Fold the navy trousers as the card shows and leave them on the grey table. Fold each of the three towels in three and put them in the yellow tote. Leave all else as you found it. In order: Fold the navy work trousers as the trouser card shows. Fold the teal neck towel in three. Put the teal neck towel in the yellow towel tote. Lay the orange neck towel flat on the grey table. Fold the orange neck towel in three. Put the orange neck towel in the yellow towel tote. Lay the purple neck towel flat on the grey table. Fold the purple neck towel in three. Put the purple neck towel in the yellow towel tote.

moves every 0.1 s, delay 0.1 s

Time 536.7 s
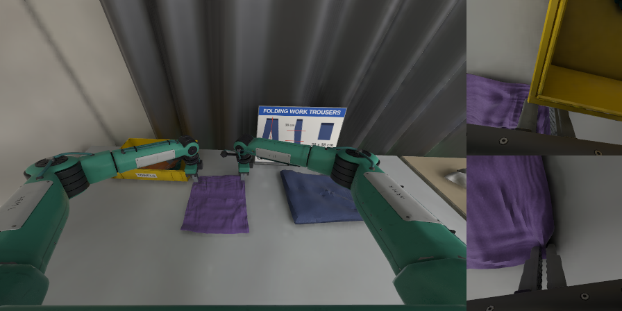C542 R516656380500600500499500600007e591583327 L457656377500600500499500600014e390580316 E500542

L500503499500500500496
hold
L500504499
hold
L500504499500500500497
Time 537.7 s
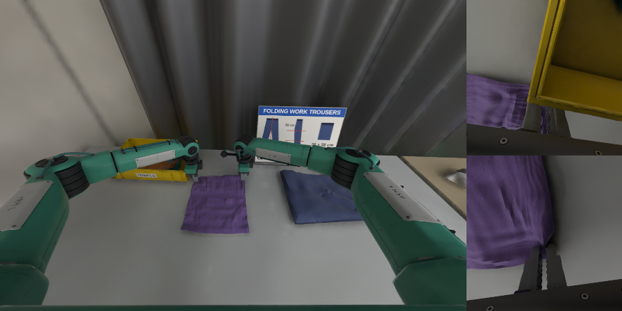C542 R516656380500600500499500600007e591583327 L457656378500600500499500600000e390580316 E500542

L500504498500500500507
hold
R500499499 L500499500
hold
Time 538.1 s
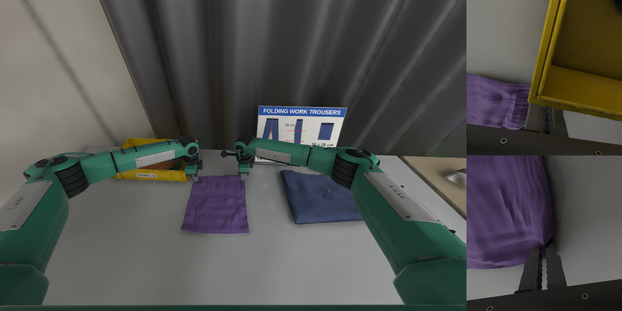C542 R516656380500600500499500600007e591582327 L457656377500600500499500600004e390580316 E500542

hold
hold
R501500499
L501499498500500500513
L501497498
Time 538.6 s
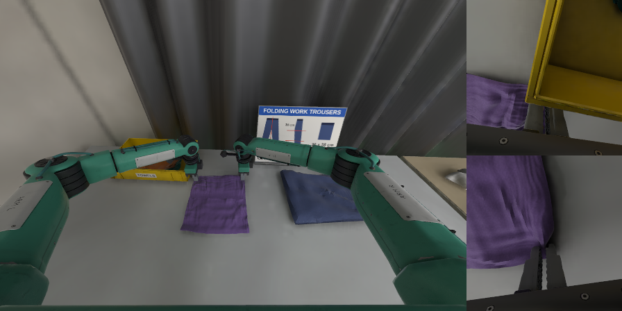C542 R516656380500600500499500600007e591582327 L457656377500600500499500600012e390580315 E500542

L500494499500500500530
L500493498
L500495496
L501497495
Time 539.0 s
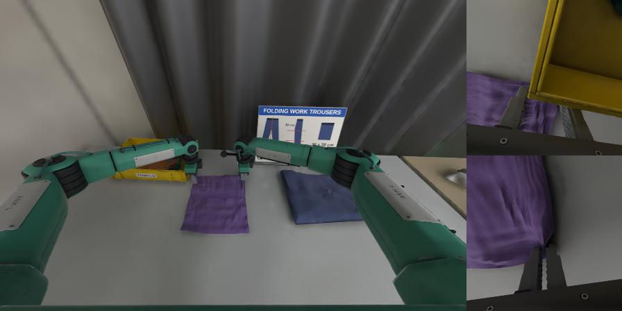C542 R516656379500600500499500600007e591582327 L457654376500600500499500600042e389579315 E500542

L501499496
L501501497
L500503497
L500503498
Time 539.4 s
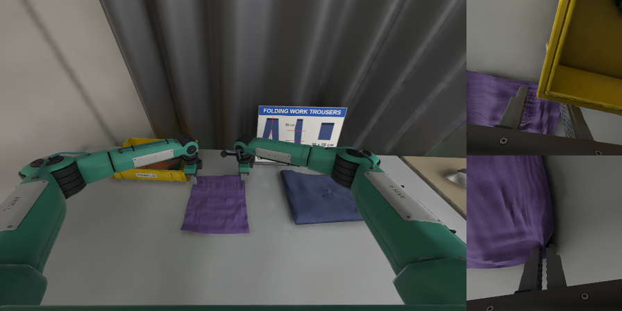C542 R516656380500600500499500600007e591582327 L457655375500600500499500600042e389579315 E500542

hold
L501500499
L501500499
hold
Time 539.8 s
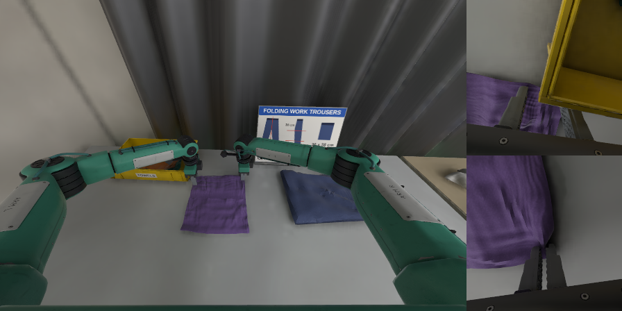C542 R516656380500600500499500600007e591582327 L457656375500600500499500600042e389580315 E500542

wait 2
L501501499
L501503499
L500503499
L500504499
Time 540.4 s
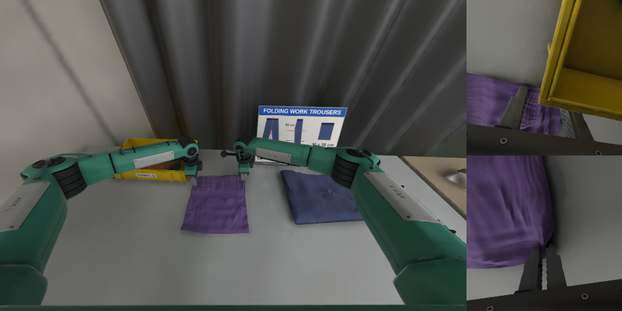C542 R516656380500600500499500600007e591582327 L457656375500600500499500600042e389580315 E500542

hold
hold
L500503499499500500500
hold
